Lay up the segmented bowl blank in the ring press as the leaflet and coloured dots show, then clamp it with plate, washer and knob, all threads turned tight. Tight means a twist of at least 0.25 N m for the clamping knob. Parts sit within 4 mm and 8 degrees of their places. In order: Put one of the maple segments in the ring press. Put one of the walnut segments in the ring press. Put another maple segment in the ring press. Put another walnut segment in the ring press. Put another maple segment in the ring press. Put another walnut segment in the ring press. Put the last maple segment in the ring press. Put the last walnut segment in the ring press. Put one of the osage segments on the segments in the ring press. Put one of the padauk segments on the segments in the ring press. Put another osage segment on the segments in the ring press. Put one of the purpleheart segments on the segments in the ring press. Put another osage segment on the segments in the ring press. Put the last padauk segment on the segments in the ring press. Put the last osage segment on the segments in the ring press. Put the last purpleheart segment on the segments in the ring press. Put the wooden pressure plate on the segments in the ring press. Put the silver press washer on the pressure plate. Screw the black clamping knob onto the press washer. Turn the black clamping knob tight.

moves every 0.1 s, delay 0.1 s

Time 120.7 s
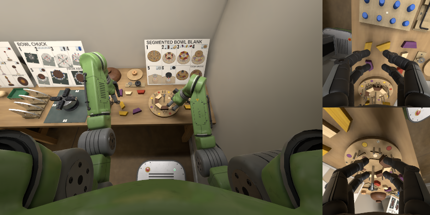C561 R521657345472592526433501425030t518477647i518523646m482523647r482476646e549628258 L435645344500600500484500599026t518521646i518479646m482480646r482521647e448607271 E500560

R514500506500542500500
R513501506499542500500
R512501506499542501500
R512500506500542501500
R512500506500542501500
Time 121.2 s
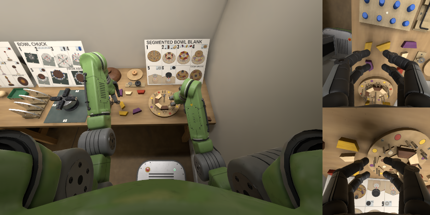C561 R529657349499593538400499500030t518477647i518523646m482523647r482477646e548630257 L435645344500600500484500599026t518521646i518479646m482480646r482521647e448607271 E500560

R513501507500542501500
R513501507500541501500
R513500508501541501500
R514501508501542500500
R515501508501542500500
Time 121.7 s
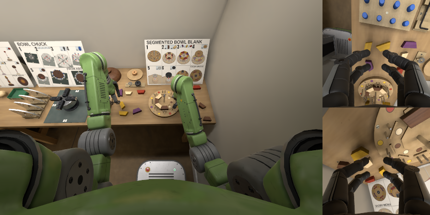C561 R537658354525593529428498570030t518477647i518523646m482523647r482477646e544629266 L435645344500600500484500599026t518521646i518479646m482480646r482521647e448607271 E500560

R515501509501541501500
R517502510501541501500
R518503510501539501500
R519504510501535500500
R517506509501526500500
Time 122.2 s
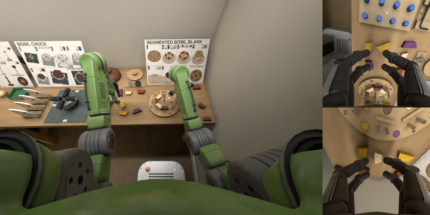C561 R545660358537593509485496599030t518477647i518523646m482523647r482477646e542624281 L435645344500600500484500599026t518521646i518479646m482480646r482521647e448607271 E500560

R514510507501514500500
R509510503500505500500
R505505500
hold
R500500499
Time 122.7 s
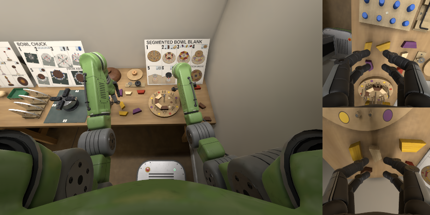C561 R550664360538593504498496600030t518477647i518523646m482523647r482477646e542625284 L435645343500600500484500599026t518521646i518479646m482480646r482521647e448607271 E500560

hold
R500505499
R500514499501500501500
R500518499
R500515499501499500500
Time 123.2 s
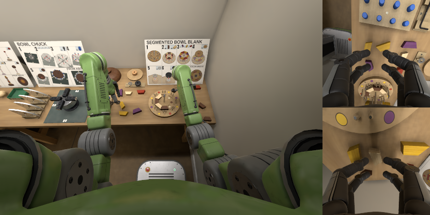C561 R550670360537593505498496600030t518477647i518523646m482523647r482477646e543627283 L435645343500600500484500599026t518521646i518479646m482480646r482521647e448607271 E500560

R500509499
R500505499
R500502499
hold
hold
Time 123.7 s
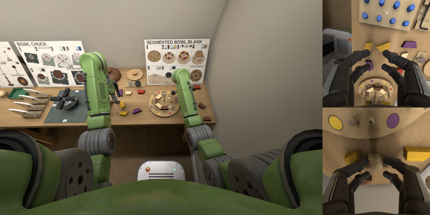C561 R549672360537593506497495600030t518477647i518523646m482523647r482477646e543629283 L435645343500600500484500599026t518521646i518479646m482480646r482521647e448607271 E500560

Rt500503500i500498500m500497500r500502500
Rt500508500i500492500m500492500r500508500
Rt500511500i500489500m500488500r500511500
Rt500503500i500497500m500498500r500502500
Rt500504497i500493497m500494497r500505497
Rt500509495i500486493m500490494r500510495
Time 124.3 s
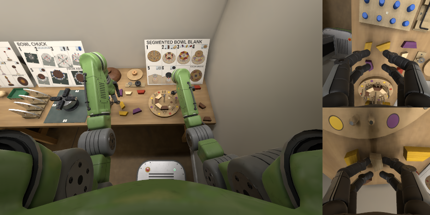C561 R549672360537593506497495600021t518482647i518520647m482515646r482484646e543629283 L435645344500600500484500599026t518521646i518479646m482480646r482521647e448607271 E500560

Rt500512494i500482492m500486493r500514493
Rr500511496
Rt500513496i500483494m500493498r500507498
Rm500495499
hold
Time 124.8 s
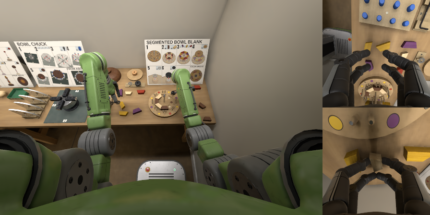C561 R549672360537593506497495600019t518483646i518518646m482506642r482494642e543629283 L435645343500600500484500599026t518521646i518479646m482480646r482521647e448607271 E500560

R500498499
R500490499
R498481498
R489472492500495500500
R478469484499489500500
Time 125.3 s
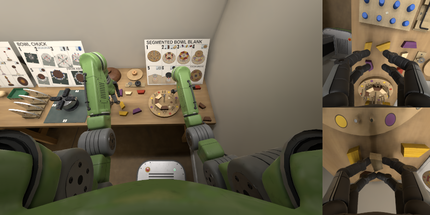C561 R547665359537593507494495600019t518484646i518519646m482506642r482494643e542626282 L435645343500600500484500599026t518521646i518479646m482480646r482521647e448607271 E500560

R469473478499482499500
R464479475499476499500
R461486475499472499500
R460491476499472499500
R462501483499477499500
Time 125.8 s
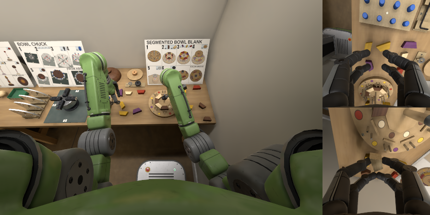C561 R526655347532592523449496586019t518484646i518519646m482506642r482494643e539626270 L435645344500600500484500599026t518521646i518479646m482480646r482521647e448607271 E500560

R467509491499483499500
R477514500499490500500
R488515504500496501500
R496510504
hold
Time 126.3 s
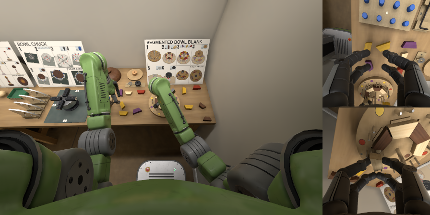C561 R518661347529592526439497579019t518484646i518519646m482506642r482494643e537629268 L435645344500600500484500599026t518521646i518479646m482480646r482521647e448607271 E500560

hold
hold
R500502498
R500505498500499499500
R500505500
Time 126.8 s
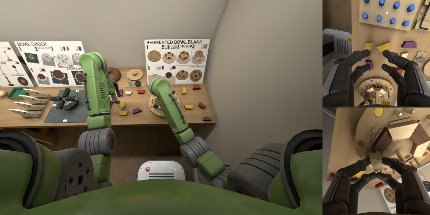C561 R518662347530592526438498579019t518484646i518519646m482506642r482494643e537630268 L435645344500600500484500599026t518521646i518479646m482480646r482521647e448607271 E500560

R499504501
R498504501
R498505499
R499506498
R500507498
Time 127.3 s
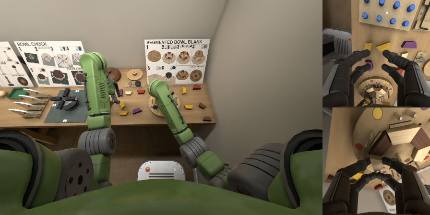C561 R517665347530592526438498579019t518484646i518519646m482506642r482494643e536631268 L435645344500600500484500599026t518521646i518479646m482480646r482521647e448607271 E500560

R500505499
R500503499
hold
hold
hold
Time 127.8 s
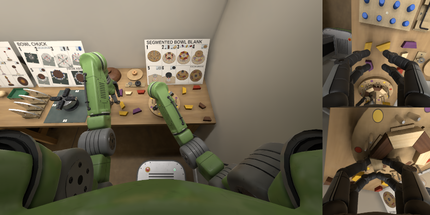C561 R516667347530592526438498579019t518484646i518519646m482506642r482494643e537631268 L435645344500600500484500599026t518521646i518479646m482480646r482521647e448607271 E500560

Rt500506498i500491497m500497499r500503499
Rt500499500i500499500m500499500r500501500
Ri500501500m500501500r500499500
Rt500499500i500502500m500502500r500498500
Rt500498500i500502500m500503500r500498500
Rt500498500i500502500r500497500
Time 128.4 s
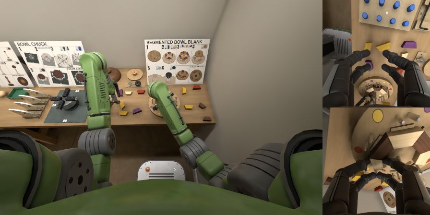C561 R516667347530592526438498579024t518481647i518521646m482508643r482492643e537631268 L435645344500600500484500599026t518521646i518479646m482480646r482521647e448607271 E500560

Rm500502500r500498500
Rm500507502r500493502
Ri500499500m500509503r500492503
Ri500498500m500509503r500492503
R500498499m500508502
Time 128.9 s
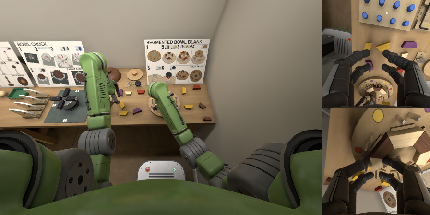C561 R516667347529592526438497579025t518480647i518522647m482515645r482484646e536631268 L435645344500600500484500599026t518521646i518479646m482480646r482521647e448607271 E500560

R500495499t500499500m500507502
R500491499
R500486500m500504501r500499500
R501483496501501500500
R503482488501502500500m500503500
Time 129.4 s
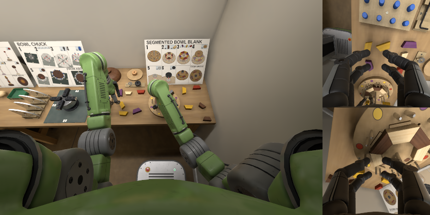C561 R517662347529592526439497579025t518480647i518520646m482520647r482481646e536630268 L435645344500600500484500599026t518521646i518479646m482480646r482521647e448607271 E500560

R514485481500506500500t500495500i500505500m500506500r500494500
R531488478499513500500r500494500
R545493479500521500500i500505500m500503500r500494500
R553499482500527500500t500498500m500501500
R556502484500531500500
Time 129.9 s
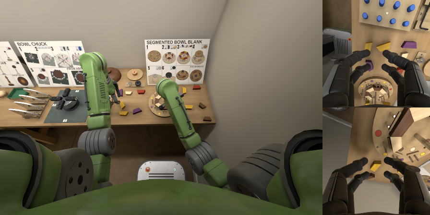C561 R537657336535592516469496595035t518474647i518526647m482526647r482475646e543628261 L435645344500600500484500599026t518521646i518479646m482480646r482521647e448607271 E500560

R556503485500533500500
R556503486500532500500
R557504485500531500500
R556505485500528500500
R551506486500523500500
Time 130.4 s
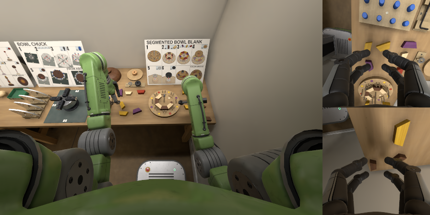C561 R563659329537593497518496598036t518474647i518526647m482526647r482474646e549626258 L435645344500600500484500599026t518521646i518479646m482480646r482521647e448607271 E500560

R540509489500515499500
R526512493500507499500
R514511496500502499500
R506506498
hold
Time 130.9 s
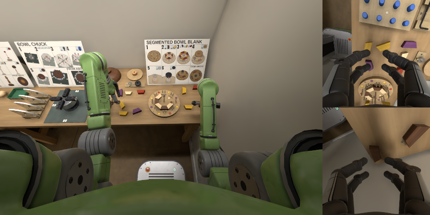C561 R576663326537593492532496595036t518474647i518526647m482526647r482474646e551629258 L435645344500600500484500599026t518521646i518479646m482480646r482521647e448607271 E500560

L500499499
hold
R500504498
R500514498
R500518499e500509498
R499516500e500505498
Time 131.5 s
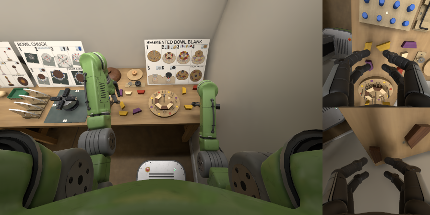C561 R576668326537592492532496595036t518474647i518526647m482526647r482474646e551632257 L435645344500600500484500599026t518521646i518479646m482480646r482521647e448607271 E500560

R500511499
R500505499
R500501499
hold
R500500499
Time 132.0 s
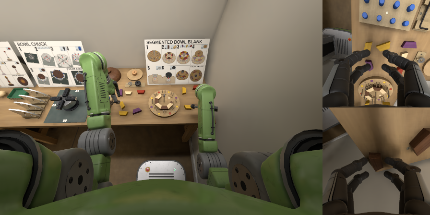C561 R576671326537593492532496595036t518474647i518526647m482526647r482474646e551633256 L435645344500600500484500599026t518521646i518479646m482480646r482521647e448607271 E500560

Rt500503500i500497500m500497500r500502500
Rt500508500i500492500m500491500r500508500
Rt500512500i500488500m500488500r500511500
Rt500512500i500488500m500488500r500511500
Rt500501500i500499500m500494500r500504500
Rt500499499i500500499m500496500r500504500
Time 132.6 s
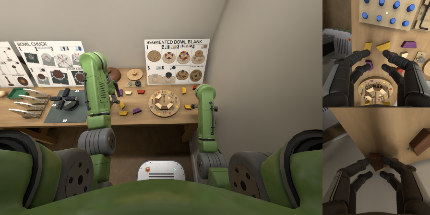C561 R576671326537593492532495595022t518482648i518520648m482513647r482485646e552633256 L435645344500600500484500599026t518521646i518479646m482480646r482521647e448607271 E500560

Rt500506498i500492497m500496498r500502499
Rt500512496i500485495m500490495r500509496
Rt500516495i500479493m500484493r500515494
Rt500516494i500477491m500485493r500515493
Rm500490495r500511495
